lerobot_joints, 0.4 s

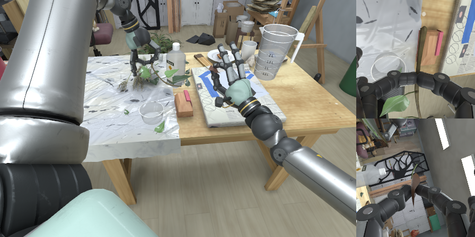R joints 68 5 -89 77 22 6 74, 611 303 292, 31 91 28, -1 -29 96, 1, tips 0 -12 144, 23 83 143, 0 7 146, -23 83 143. L joints 129 34 139 53 65 51 -34, 600 591 222, 26 -24 -94, 69 -64 35, 0, tips 0 10 129, 23 -78 145, 0 -4 131, -23 -77 145. Torso joints 665. Camera 119 55 595, 56 46 -70, 63 -77 0
{"right_j1.pos": 67.9, "right_j2.pos": 5.4, "right_j3.pos": -89.1, "right_j4.pos": 77.5, "right_j5.pos": 21.8, "right_j6.pos": 6.1, "right_j7.pos": 74.4, "right_grip.pos": 1, "right_thumb_x.pos": 0.0, "right_thumb_y.pos": -12.4, "right_thumb_z.pos": 144.4, "right_index_x.pos": 23.0, "right_index_y.pos": 83.0, "right_index_z.pos": 142.7, "right_middle_x.pos": 0.0, "right_middle_y.pos": 6.6, "right_middle_z.pos": 145.9, "right_ring_x.pos": -23.0, "right_ring_y.pos": 83.0, "right_ring_z.pos": 142.7, "left_j1.pos": 129.1, "left_j2.pos": 33.5, "left_j3.pos": 138.7, "left_j4.pos": 52.9, "left_j5.pos": 65.4, "left_j6.pos": 50.7, "left_j7.pos": -33.8, "left_grip.pos": 0, "left_thumb_x.pos": 0.0, "left_thumb_y.pos": 9.6, "left_thumb_z.pos": 129.1, "left_index_x.pos": 23.0, "left_index_y.pos": -77.8, "left_index_z.pos": 145.1, "left_middle_x.pos": 0.0, "left_middle_y.pos": -4.3, "left_middle_z.pos": 130.7, "left_ring_x.pos": -23.0, "left_ring_y.pos": -77.4, "left_ring_z.pos": 145.1, "t1.pos": 665.3}

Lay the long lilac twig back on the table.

{"right_j1.pos": 73.6, "right_j2.pos": 6.9, "right_j3.pos": -92.8, "right_j4.pos": 82.4, "right_j5.pos": 8.2, "right_j6.pos": -5.4, "right_j7.pos": 78.6, "right_grip.pos": 0, "right_thumb_x.pos": 0.0, "right_thumb_y.pos": -10.2, "right_thumb_z.pos": 143.5, "right_index_x.pos": 23.0, "right_index_y.pos": 88.9, "right_index_z.pos": 139.2, "right_middle_x.pos": 0.0, "right_middle_y.pos": 3.0, "right_middle_z.pos": 144.4, "right_ring_x.pos": -23.0, "right_ring_y.pos": 88.9, "right_ring_z.pos": 139.2, "left_j1.pos": 123.8, "left_j2.pos": 34.0, "left_j3.pos": 138.7, "left_j4.pos": 46.6, "left_j5.pos": 70.4, "left_j6.pos": 50.9, "left_j7.pos": -44.9, "left_grip.pos": 0, "left_thumb_x.pos": 0.0, "left_thumb_y.pos": 5.2, "left_thumb_z.pos": 125.1, "left_index_x.pos": 23.0, "left_index_y.pos": -79.3, "left_index_z.pos": 144.6, "left_middle_x.pos": 0.0, "left_middle_y.pos": -0.2, "left_middle_z.pos": 129.8, "left_ring_x.pos": -23.0, "left_ring_y.pos": -78.9, "left_ring_z.pos": 144.6, "t1.pos": 665.2}
